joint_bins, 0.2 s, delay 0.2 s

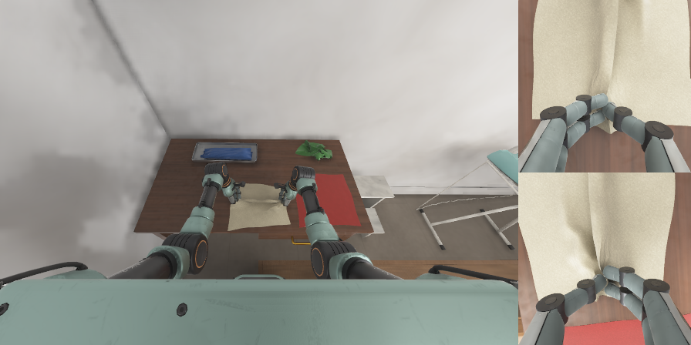R joints 17 -8 67 6 -82 4, 509 -105 845, 2 22 -98, 100 -5 1, 0, tips 0 -6 144, 12 7 146, -12 7 145. L joints 20 -8 63 7 -83 -1, 518 124 845, -1 -26 -97, -100 5 0, 0, tips 0 6 143, 12 -4 144, -12 -6 145. Torso joints 877. Base. Head 0 55. Camera 126 25 1630, 57 -1 -82, 0 -100 2

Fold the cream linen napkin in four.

128 128 127 128 128 128 0 128 129 128 128 127 128 128 128 128 129 128 128 128 128 128 0 128 128 128 128 128 128 128 128 128 128 128 128 128 128 128
